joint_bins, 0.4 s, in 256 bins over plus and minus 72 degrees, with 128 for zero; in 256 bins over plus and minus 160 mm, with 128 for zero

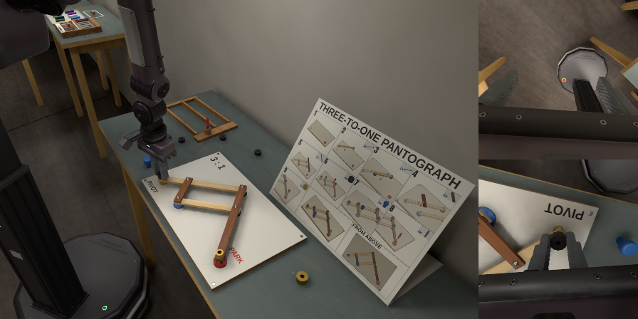R joints 34 114 -116 122 -10 -12 -81, 64 -459 52, 0 0 -100, 30 95 0, 22. L joints -30 130 34 116 -72 29 142, 429 292 354, 0 0 -100, 0 -100 0, 110. Torso joints 889. Base. Camera -608 -983 704, 74 31 -60, 38 -93 -1

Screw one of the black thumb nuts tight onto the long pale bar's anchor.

140 131 121 128 122 128 207 39 128 128 128 128 128 128 128 255 128 128 128 128
